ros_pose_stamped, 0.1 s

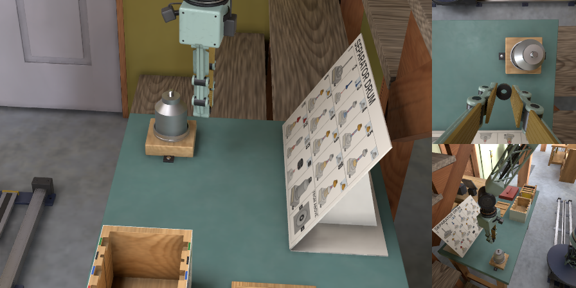R 732 416 159, 0 0 -100, 15 99 0, 30. Camera 783 -827 971, -1 80 -60, 100 4 3
pose: {position: {x: 0.7316, y: 0.4164, z: 0.1591}, orientation: {x: 0.074, y: 0.997, z: 0.000, w: 0.002}}
gripper: {position: 0.0302}

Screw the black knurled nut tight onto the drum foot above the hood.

pose: {position: {x: 0.7129, y: 0.4305, z: 0.1690}, orientation: {x: 0.000, y: 1.000, z: 0.001, w: 0.002}}
gripper: {position: 0.0000}
